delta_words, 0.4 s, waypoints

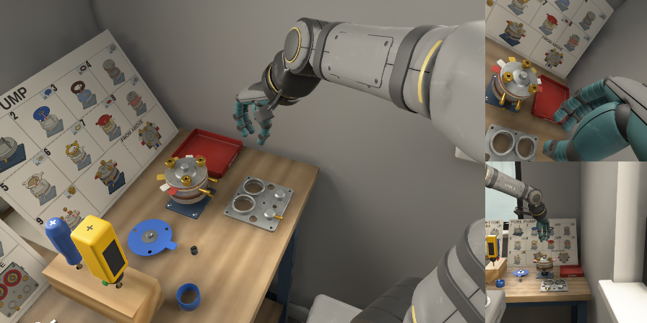R 7 405 489, 1 100 -1, -63 1 78, 21, tips 13 23 105, 20 57 105, 5 56 105. Base. Camera 638, -2 69 72, 100 3 0

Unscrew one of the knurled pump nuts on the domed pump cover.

R left 119 down 67 away 38 cw 20 open 1t500500500i500501500m500500500
